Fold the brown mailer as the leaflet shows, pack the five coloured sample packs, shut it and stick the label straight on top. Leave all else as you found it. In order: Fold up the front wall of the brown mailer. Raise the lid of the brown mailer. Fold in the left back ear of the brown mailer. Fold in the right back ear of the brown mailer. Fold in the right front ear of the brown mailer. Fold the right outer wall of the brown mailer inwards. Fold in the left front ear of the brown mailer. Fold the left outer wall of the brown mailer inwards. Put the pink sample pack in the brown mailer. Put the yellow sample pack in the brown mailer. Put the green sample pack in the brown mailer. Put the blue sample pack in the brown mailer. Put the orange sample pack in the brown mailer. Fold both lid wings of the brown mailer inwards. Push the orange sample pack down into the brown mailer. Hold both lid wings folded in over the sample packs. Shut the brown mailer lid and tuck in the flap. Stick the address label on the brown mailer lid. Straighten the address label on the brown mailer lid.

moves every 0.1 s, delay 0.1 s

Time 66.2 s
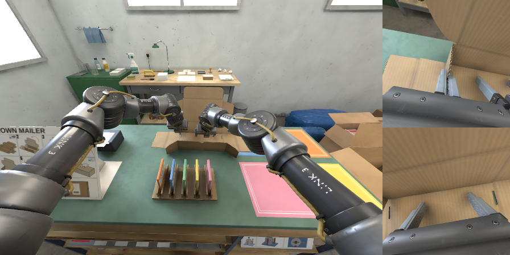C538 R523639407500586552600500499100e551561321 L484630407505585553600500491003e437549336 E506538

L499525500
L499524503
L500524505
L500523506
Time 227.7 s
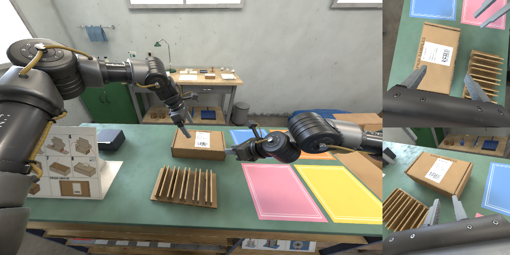C538 R545605345460570559584502554037e633554294 L499595366541591501489506401091e423520325 E506538

R538462489493512494540 L459471474
R526474493495508496534 L472481483
R512489497497504498500 L487492492
hold
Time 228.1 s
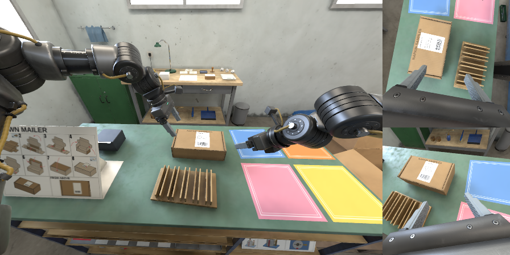C538 R557592342472576558590500544092e636538290 L486586358542591501489506401091e407514319 E506538

hold
hold
R499499499
hold
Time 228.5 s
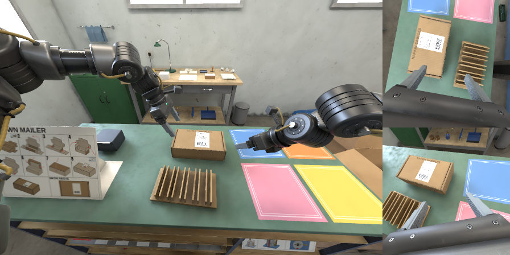C538 R557593342472577558590500543092e635537289 L485586357541591500489505401091e406514317 E506538

R498499499 L499499499
R498499499 L499499499
hold
hold
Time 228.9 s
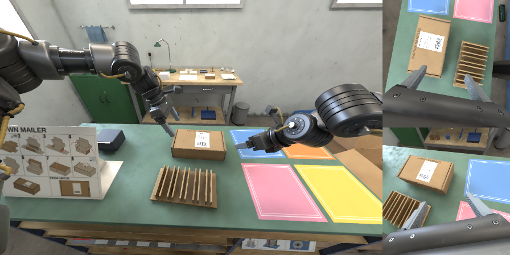C538 R557592342472577558590500543092e635537289 L485586357541591500489505401091e406513317 E506538

R499499499 L499500500
Re500496499
hold
hold
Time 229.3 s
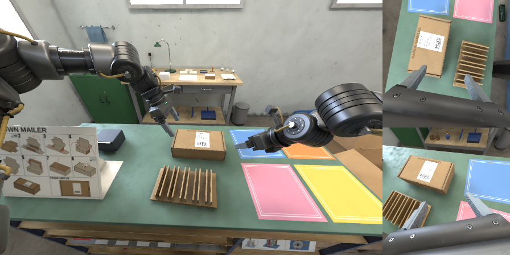C538 R556592341472577558590500543092e635536289 L485586357541591500489505401091e406513317 E506538

L516510512500499500460
L531521525499499500460
L543530535499499500460
L544531537499499500460
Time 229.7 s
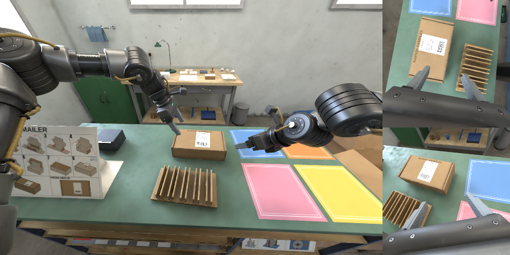C538 R557592342473577558590500543092e635536290 L492590363541591500490504401070e412516321 E506538

L543530535499499500460
L541529534499498500460
L542528534499498500462
L541530534
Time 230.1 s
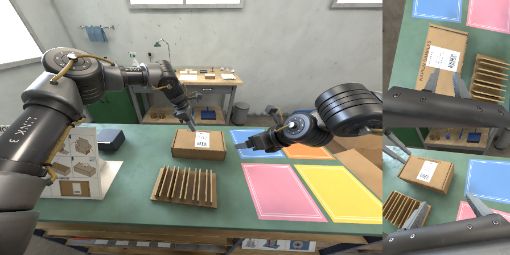C538 R556592341472577558590500543092e635536289 L507601376541591498491502400026e434525328 E506538

L534538528500499500500
L523545519
L511537510
L503523504
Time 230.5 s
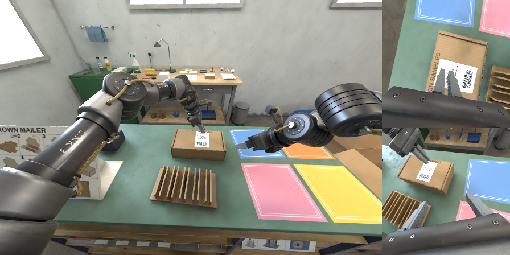C538 R556592341472577558590500543092e634536289 L519616385541591498492501400009e455538330 E506538

L499512501
L500511500
L500508500
hold
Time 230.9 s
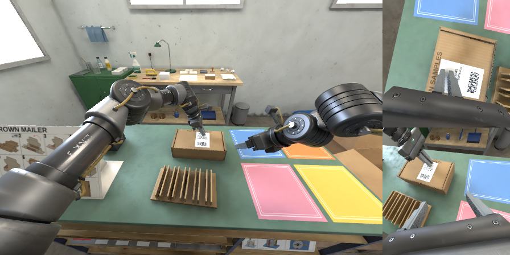C538 R556592342472577558590500543092e635536290 L520620387541591499492502400008e458543331 E506538

hold
L500507500
L500500500
L500494497
L499492483
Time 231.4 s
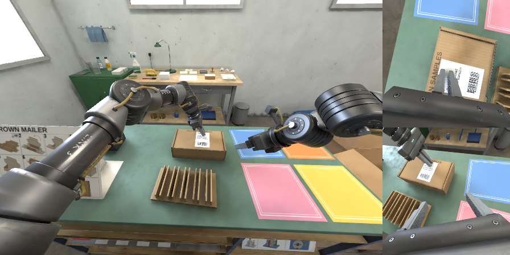C538 R556592342472577558590500543092e635536290 L519620387541591499492502400009e457543331 E506538

L497493469
L497499470
L498506485
L500512497
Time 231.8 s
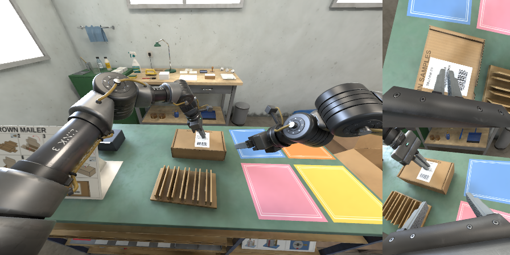C538 R556592342472577558590500543092e635536289 L519618378541591499492502400009e449538332 E506538

L501513501
L501508501
L500501499
hold
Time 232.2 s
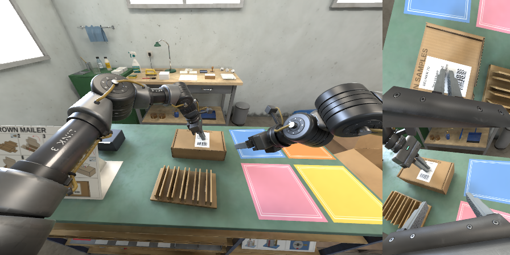C538 R556592341472577558590500543092e634536289 L519620377541591499493502400009e448539331 E506538

hold
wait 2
L500497500
L500495497
L499495486
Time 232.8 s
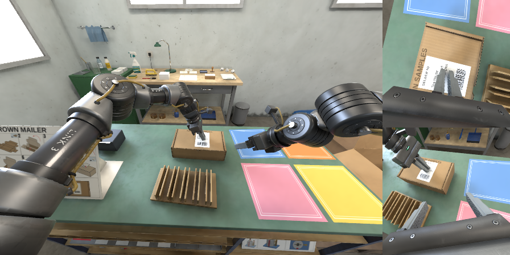C538 R556592341472577558590500543092e635536289 L519620377541591498492502400009e448539332 E506538

L497498475
L497501478
L498503489
L500504498
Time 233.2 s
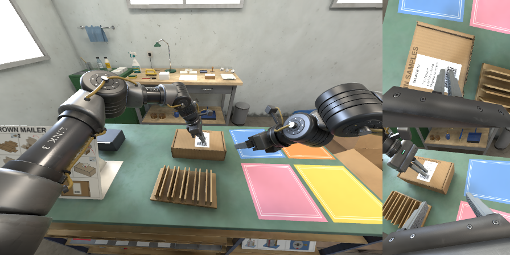C538 R556592341472577558590500543092e635536289 L518619370541591499492502400009e442537332 E506538

L501504500
L501503500
L500502500
L500503499
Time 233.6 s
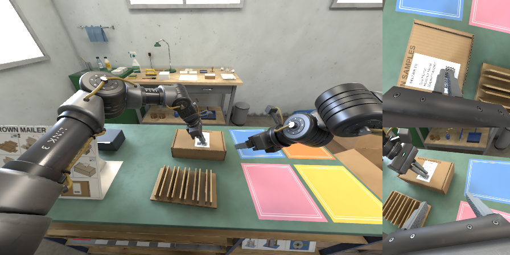C538 R556592341472577558590500543092e634536289 L518620370541591499492502400008e442538332 E506538

hold
L500504499
L500504500
L500505500
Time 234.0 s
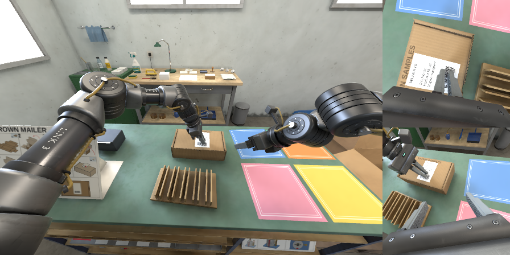C538 R556592341472577558590500543092e635536289 L518620370541591499492502400009e442538332 E506538

L500506500
hold
L500507500
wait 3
L496487500
L491467499499500501540
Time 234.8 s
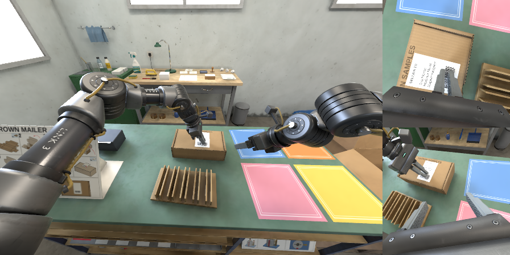C538 R556592342472577558590500543092e635536290 L518620370541591499492503400008e442538332 E506538

L481452496500500500540
L471454490500500500540
L462461487500501500540
L458466486500501500540
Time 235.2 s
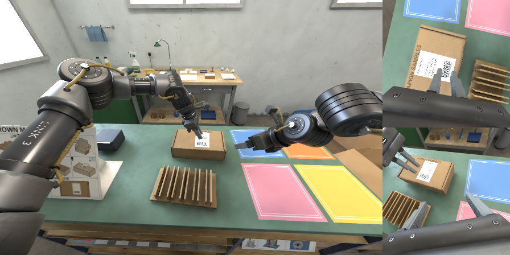C538 R556592341472577558590500543092e634536289 L512607368541591499493502400029e434529329 E506538

L456469486500500500540
L456469485499500500536
L456468484
L458469484
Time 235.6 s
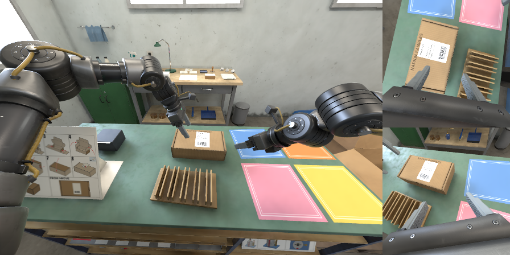C538 R556592341472577558590500543092e635536289 L496594363541591499492503400084e418520324 E506538

L472480489
L487491495
hold
hold
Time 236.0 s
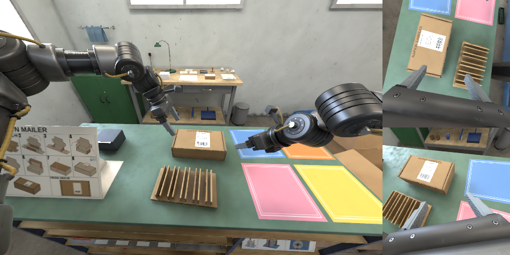C538 R557592342472577558590500543092e635536289 L485586359541591499492502400091e407516319 E506538

hold
L500500500
hold
hold
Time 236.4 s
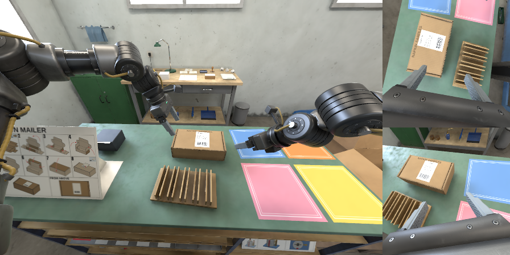C538 R556592341472577558590500543092e635536289 L485586359541591498492502400091e407515319 E506538

hold
hold
hold
hold
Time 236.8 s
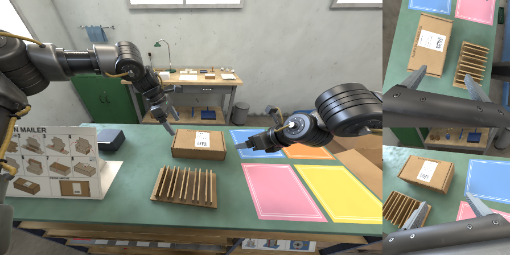C538 R556592341472577558590500543092e635536289 L485586359541591498492502400091e407515319 E506538

hold
hold
hold
hold
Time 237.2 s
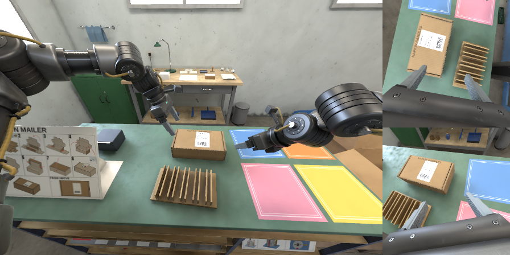C538 R556592341472577558590500543092e635536289 L485586359541591498492502400091e407515319 E506538

hold
hold
hold
hold
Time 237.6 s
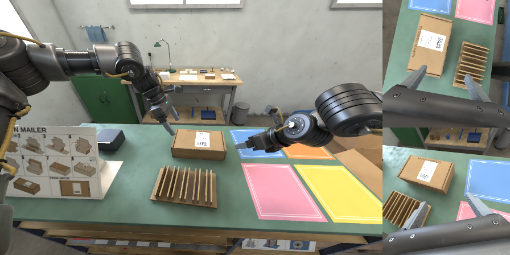C538 R556592341472577558590500543092e635536289 L485586359541591498492502400091e407515319 E506538

done
